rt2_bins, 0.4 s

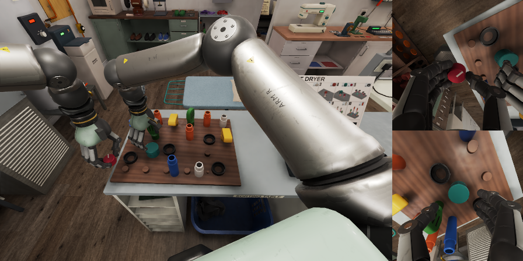R 595 21 980, 0 -1 -100, -63 77 -1, 76, tips 0 -48 145, 23 46 146, 0 46 146, -23 46 147. L 500 154 1035, -17 -1 -98, 64 -76 -10, 33, tips 0 24 145, 23 -18 146, 0 -27 147, -23 -18 146. Base. Camera 132 -25 1476, 64 -23 -73, -33 -94 0

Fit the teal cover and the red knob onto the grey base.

0 128 128 113 128 128 128 99 128 128 128 128 128 128 128 128 128 128 128 128 128 128 128 128 128 128 219 128 129 128 128 128 128 128 127 128 128 128 128 128 128 128
